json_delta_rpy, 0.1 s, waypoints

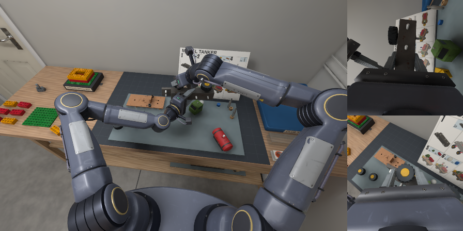R 580 50 1064, 54 45 -71, 63 -78 -1, 52. L 577 -12 994, 84 -54 -1, -1 1 -100, 46. Base. Camera 49 10 1501, 61 8 -79, 12 -99 0

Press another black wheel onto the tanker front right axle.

{"right": {"position": {"x": -0.1, "y": 0.0, "z": 0.1}, "grip": 0.38}, "left": {"position": {"x": 0.2, "y": -0.5, "z": 1.3}, "rotation": {"roll": -0.4, "pitch": -0.3, "yaw": 0.0}, "grip": 0.33}, "base": {"forward": -0.1, "left": -0.2, "turn_left": 0.0}}
